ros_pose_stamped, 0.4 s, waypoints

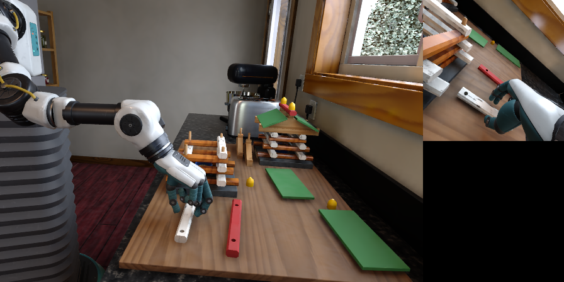R 484 -652 45, 2 -1 -100, 92 -38 2, 33, tips 15 23 125, 23 71 126, 6 70 126, -10 40 66, -21 39 60. Base. Camera 342 -1191 366, 32 91 -28, 95 -31 6
pose: {position: {x: 0.4839, y: -0.6519, z: 0.0448}, orientation: {x: 0.831, y: 0.556, z: 0.006, w: 0.010}}
gripper: {position: 0.0326}
thumb: {thumb_x: 0.0148, thumb_y: 0.0227, thumb_z: 0.1245}
index: {index_x: 0.0232, index_y: 0.0708, index_z: 0.1257}
middle: {middle_x: 0.0065, middle_y: 0.0700, middle_z: 0.1258}
ring: {ring_x: -0.0096, ring_y: 0.0404, ring_z: 0.0660}
little: {little_x: -0.0213, little_y: 0.0389, little_z: 0.0598}
base: {forward: 0.0000, left: 0.0000, turn_left: 0.000}

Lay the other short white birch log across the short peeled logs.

pose: {position: {x: 0.4844, y: -0.6516, z: 0.0302}, orientation: {x: 0.831, y: 0.557, z: 0.004, w: 0.013}}
gripper: {position: 0.0327}
thumb: {thumb_x: 0.0150, thumb_y: 0.0225, thumb_z: 0.1246}
index: {index_x: 0.0233, index_y: 0.0715, index_z: 0.1257}
middle: {middle_x: 0.0065, middle_y: 0.0699, middle_z: 0.1258}
ring: {ring_x: -0.0097, ring_y: 0.0411, ring_z: 0.0659}
little: {little_x: -0.0209, little_y: 0.0389, little_z: 0.0593}
base: {forward: 0.0001, left: -0.0002, turn_left: 0.000}
